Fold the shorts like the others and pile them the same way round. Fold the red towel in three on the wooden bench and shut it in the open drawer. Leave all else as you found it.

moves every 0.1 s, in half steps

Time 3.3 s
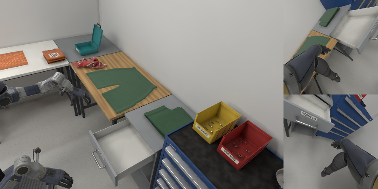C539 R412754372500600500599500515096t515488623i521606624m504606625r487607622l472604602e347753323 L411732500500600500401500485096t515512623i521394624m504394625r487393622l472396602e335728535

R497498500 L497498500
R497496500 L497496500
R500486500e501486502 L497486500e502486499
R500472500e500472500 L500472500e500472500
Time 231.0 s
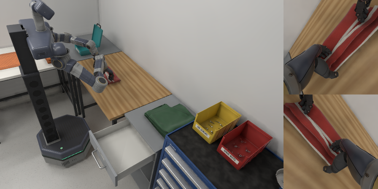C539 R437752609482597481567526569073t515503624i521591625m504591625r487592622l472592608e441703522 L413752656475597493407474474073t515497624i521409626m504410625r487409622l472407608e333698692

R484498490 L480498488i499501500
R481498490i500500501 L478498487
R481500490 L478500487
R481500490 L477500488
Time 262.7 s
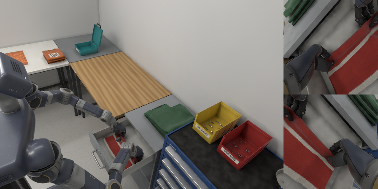C539 R509788436489599495566511574007t518541622i521563626m505562625r487558622l472558609e482716344 L481788477492599491406489467003t519456622i519437627m504439625r488444622l473444609e389710493

R501498502506500495500t500517494i499486496m500493498 L500498500504500492500t498500500i504510497m501502500r500496500l500494500
R501498504505500496500t499511496i499489497m500494498r500499499l500501500e502498499 L504500499t495511502i500502498m500499500r500494500l500493500
R501498504505500496500t498499500i499496498m500499499r500504500l500506500 L504500499502500496500t494513503i500501499m500499500r500494500l500494500
R503498503t497490501i499501499m500502499r500507500l500508500 L504500502t494514502i500498499m500496500r500494500l500494500
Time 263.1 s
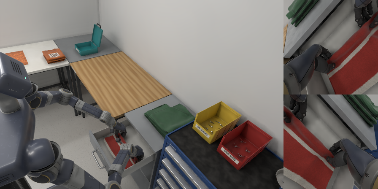C539 R510788437491600498567507574009t517539623i521563626m504563626r487559622l472560609e482716343 L482788477495600493406493467012t517465624i521438626m504438625r488438622l473437609e387711493

R501498502502500499500t497491501i500500499 L503500500500500497500t496511501i500497499
R503498503502500499500t498488501i500505500m500505500r501507500l501507500 L503498500500500497500t497512500i500494499m500495500r500495500l500494500
R501500504503500497500t498490500 L503498500i500497500m500497500r500497500l500497500
R500500503t499489500i500506500m500505500r500505500l500506500 L503500500500500497500t498509500i500495501m500495500r500495500l500495500
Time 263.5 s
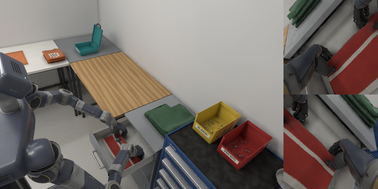C539 R510788438493600500567505574029t515524624i521568625m504568625r488568622l473570609e482716343 L484788478496600493406494467031t513479624i521432625m504433625r488432622l473431609e388712492

R501500502t499492500i500503500 L503500500t499507499i500496501m500495500r500495500l500495500
R501498502502500499500t500491500i500504500m500505500r500505500l500505500 L503498500502498499500t500507499i500495500m500495500r500495500l500495500
R503498503t500492500i500504500m500505500r500505500l500505500 L503498500t501506499i500496500m500496500r500496500l500495500
Rt500492500i500505500m500505500r500505500l500505500 L503500500502500499500t501505500i500496500m500496500r500496500l500496500
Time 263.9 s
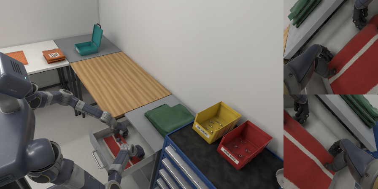C539 R511788439493600501567504574043t515515624i521573625m504573625r488574622l472576609e482717343 L485788478497600494406495466044t514486623i521427625m504427625r487426622l473424609e388712492

R503498503t500493500i500505500m500505500r500505500l500505500 L503498500t501505500i500494500m500494500r500495500l500494500
R503498503i500504500m500504500r500504500l500504500 L504498499t501504500r500496500
R503498503502500499500t500494500i500505500m500505500r500506500l500505500 L506498501t501504500i500495500m500495500r500495500l500495500
R503500503t500496500l500504500 L504498502500500497500t501503500i500497500r500496500
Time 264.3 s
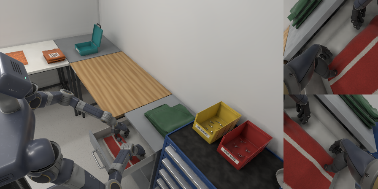C539 R512788440493600501567504574056t515508624i521579625m504579625r487580622l472582609e482716344 L486788478498600494406496466055t515491624i521421625m504421626r487421622l472418609e389712492

R501500502t500495499i500505500m500505500r500505500l500505500 L503498500t501504500i500495500m500495500r500495500l500495500
R500498503t500497499 L503500500r500496500
R500498503t500499500 L503498500
R501496502t500501501 L503494500t500500501
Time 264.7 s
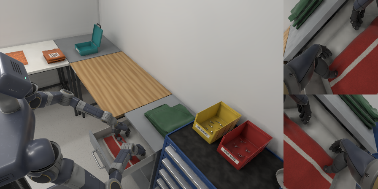C539 R512788440493600501567504574063t515505624i521583625m504583625r487583622l472586609e482716345 L487788479499600494406497466062t515494624i521417625m504417625r487416622l472414609e389712491

R501490502t500504501 L500490500t500499501
R500482500t500505500 L500482500t500497501
R499474498t500504500 L499474498t500496500
R497466497 L496466498e500482513
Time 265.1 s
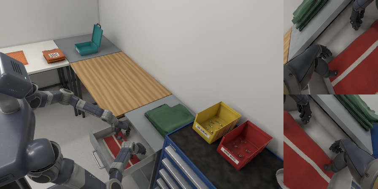C539 R513784440494600501567503574058t515510624i521583625m504583625r487583622l472586609e483715344 L487784479499600494406497466059t515491624i521417625m504417625r487416622l472414609e389711492

R495458497502500499500 L495460497
R489454493503502497500e507490484 L489456493500500497500
R484454490505502496500e505492478 L485454489502500493500
R480454485505500493500 L480452488504500492500
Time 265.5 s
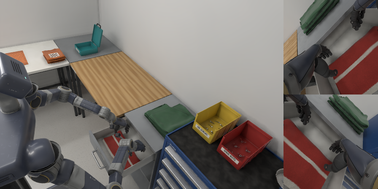C539 R511776439495600503567501574058t515510624i521583625m504583625r487583622l472586609e484713340 L485776478501600495406500466058t515490624i521417625m504417625r487416622l472414609e386708495

R477450482505500493500 L477450485502500493500
R473446481505500496500 L473446483502500493500
R472444479505500496500 L467444483503500495500e471490512
R471444475506500495500 L463444481503500495500e469488513
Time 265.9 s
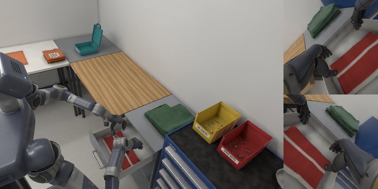C539 R506764436500600507567495574058t515510624i521583625m504583625r487583622l472586609e482714333 L480764474507600497406506466058t515490624i521417625m504417625r487416622l472414609e378707498

R468446472506500495500 L463444481502500493500e469492510
R468450472505500496500 L463448481502500493500e470494507
R470452473505500496500 L465454483502500493500e470494504
R473456473505500496500 L465458483502500493500
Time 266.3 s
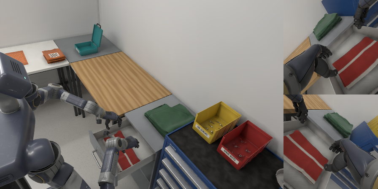C539 R499751429504599513567488573058t515510624i521583625m504583625r487583622l472586609e480714325 L471752470513599499407512466058t515490624i521417625m504417625r487416622l472414609e371706499

R470462473506500495500 L465462483502500493500
R470466473506500495500e490500472 L463464484503500495500
R474468475505500496500 L466468484503500495500
R484482484 L478482490
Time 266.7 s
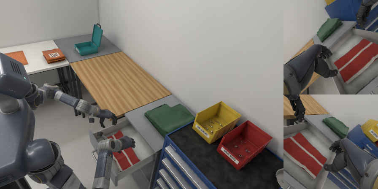C539 R493744424508598517567483572058t515510624i521583625m504583625r487583622l472586609e477714319 L464744467518598501408518466058t515490624i521417625m504417625r487416622l472414609e364706499

R495494494
R499500498500500500500
hold
hold
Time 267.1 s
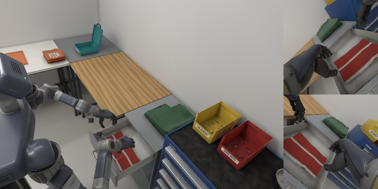C539 R493745424508598516567483572058t515510624i521583625m504583625r487583622l472586609e477714318 L464745467518598501408517466058t515490624i521417625m504417625r487416622l472414609e363706499

L509504505498498504500t500496500i500504500m500504500r500504500l500503500
L522510510496496508500t500495500i500505500m500505500r500505500l500504500
L526522512495496509500t500495500i500505500m500505500r500505500l500504500e534492503
L523534512496496508500t500496500i500504500m500504500r500504500l500504500e528496500
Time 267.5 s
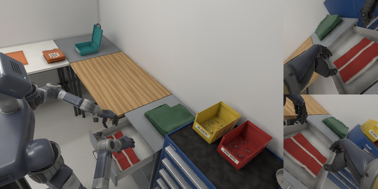C539 R493744424508598516567483572058t515510624i521583625m504583625r487583622l472586609e477714318 L469748469512599499408511463049t515485624i521422625m504421626r487421622l472418609e368705500

L520544512496496508500t500493499i500504499m500502499l500503500
L519550510496498508500t500498500i500502500m500502500
L519556510498498507500t500494500i500504500m500503500l500501500
L518562509498498507500t500502500i500499500m500501500
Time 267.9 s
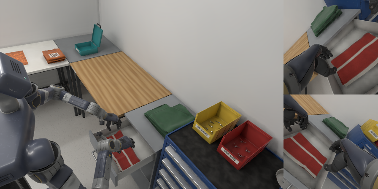C539 R493744424508598516567483572058t515510624i521583625m504583625r487583622l472586609e477714318 L473760472506600497408504461040t515480624i521426625m504425625r487423622l472421609e373707498

L514564507498498504500t500502500i500499500e519516489
L512564508498498504500m500499500
L509564505498498504500
L507562502
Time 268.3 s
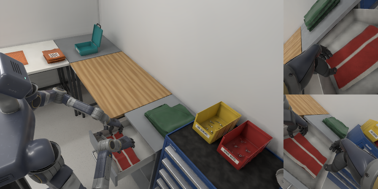C539 R493744424508598516567483572058t515510624i521583625m504583625r487583622l472586609e477714318 L476774473502600495408500460044t515483624i521424625m504424625r487423622l472421609e377711495

L503558500
L498552501e506518485
L497546500e505512488
L499536498
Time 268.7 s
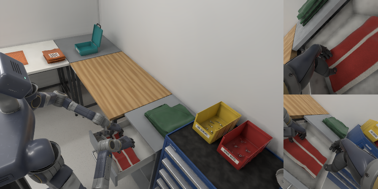C539 R493744424508598516567483572058t515510624i521583625m504583625r487583622l472586609e477714318 L476786473502600495408500460044t515483624i521424625m504424625r487423622l472421609e378715492

L499526498
L500516500t500502500i500498500m500497500r500498500l500498500
L500508500
L501504502t500505500i500495500m500494500r500496500l500496500
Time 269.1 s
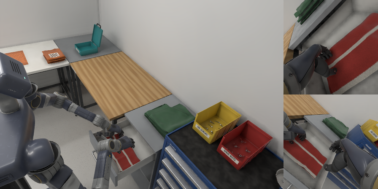C539 R493744424508598517567483572058t515510624i521583625m504583625r487583622l472586609e477714318 L476788473503600496408501460045t515483624i521423625m504423625r487422622l472419609e378717490

L503502503t500505500i500494500m500494500r500495500
L504502502t500507500i500494500m500493500r500494500l500497500
L504504502t500509501i500492500m500491501r500493500l500497500
L503502503t500509500m500492501
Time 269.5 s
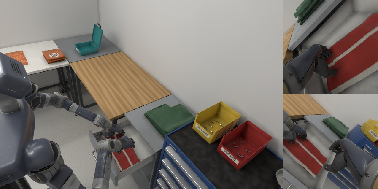C539 R493744424508598517567483572058t515510624i521583625m504583625r487583622l472586609e477714318 L477788474503600496408501460055t515488624i521418625m504418625r488416622l472415609e379717490

L503502503t500510500i500491500m500490501r500493500l501497500
L503502503t500509500m500491501
L501502502l500498500
hold
Lt501501500m500496500r500501500l500502500
